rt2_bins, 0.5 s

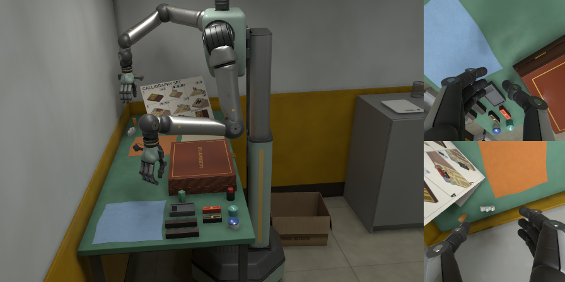R 578 -267 245, 0 0 -100, 20 98 0, 88, tips 0 -54 145, 23 52 147, 0 52 147, -23 52 147. L 344 421 126, -1 0 -100, -57 -82 0, 27, tips 0 23 145, 23 -22 147, 0 -21 146, -23 -22 147. Base. Camera 79 1654 858, 2 -91 -42, -100 -1 -4

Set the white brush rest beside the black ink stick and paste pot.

0 146 107 53 128 128 125 76 128 128 128 128 128 128 128 128 128 128 128 128 177 86 128 128 128 68 200 128 128 128 128 128 128 128 128 128 128 128 128 128 128 128
